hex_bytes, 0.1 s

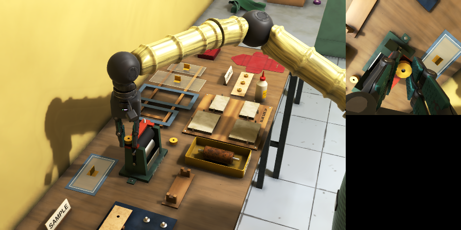R -130 790 1007, 0 100 0, -100 0 -1, 23. Camera 931, 0 58 82, 100 0 0

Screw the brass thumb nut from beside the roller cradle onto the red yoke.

8008008007F7804A79E11
